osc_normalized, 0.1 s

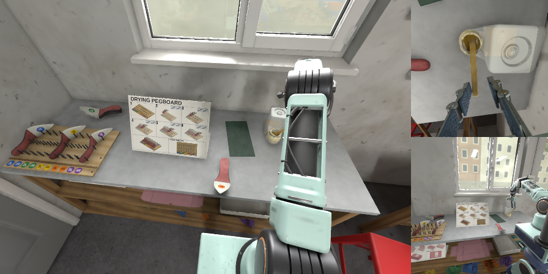R 682 -255 168, 3 -26 -97, 99 13 0, 40. Base. Head 6 49. Camera -2 143 763, 66 7 -75, 10 -99 0

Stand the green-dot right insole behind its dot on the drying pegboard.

[0.001, 0.002, 0.002, 0.000, 0.000, 0.000, 0.42, 0.000, 0.000, 0.000, 0.000, 0.000]
